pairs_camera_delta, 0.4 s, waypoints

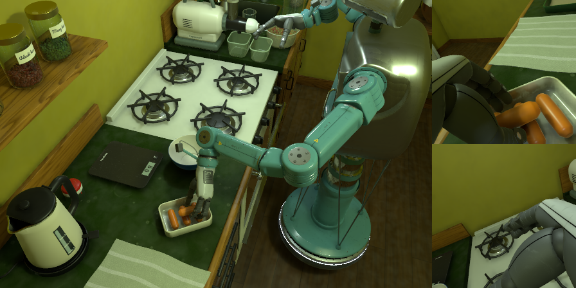R 185 -364 1273, -62 78 -11, -69 -47 55, 96, tips 15 -12 123, 21 106 124, 4 106 125. L -76 195 1112, -42 75 50, -35 -65 68, 36, tips 15 -21 124, 21 -72 125, 4 -72 125. Camera 982, -1 -70 -72

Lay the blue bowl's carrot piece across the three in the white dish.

R: position x=+0 y=+0 z=+0 | L: position x=+4 y=-28 z=-25 grip=+6 thumb thumb_x=+0 thumb_y=+5 thumb_z=+0 index index_x=+0 index_y=-6 index_z=+0 middle middle_x=+1 middle_y=-5 middle_z=+0
